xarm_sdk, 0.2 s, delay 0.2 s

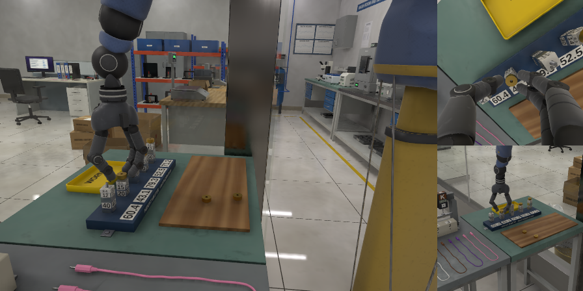R -30 -1003 95, 0 0 -100, -66 75 0, 27, tips 0 -25 177, 15 24 178, -15 24 178. Base. Camera 629 -837 373, -94 12 -31, 12 99 3
arm.set_servo_cartesian([-30.4, -1003.1, 95.0, -179.9, 0.1, -139.0])
arm.set_gripper_position(150)
arm.move_thumb(0.0, -25.1, 176.8)
arm.move_index(15.2, 24.0, 177.6)
arm.move_middle(-15.2, 24.4, 178.4)
base.move(0.0, 0.0, 0.0)

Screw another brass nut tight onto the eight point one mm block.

arm.set_servo_cartesian([-29.5, -1000.4, 95.0, -179.9, -0.2, -92.1])
arm.set_gripper_position(151)
arm.move_thumb(0.0, -25.1, 176.9)
arm.move_index(15.2, 23.8, 177.6)
arm.move_middle(-15.2, 25.0, 177.7)
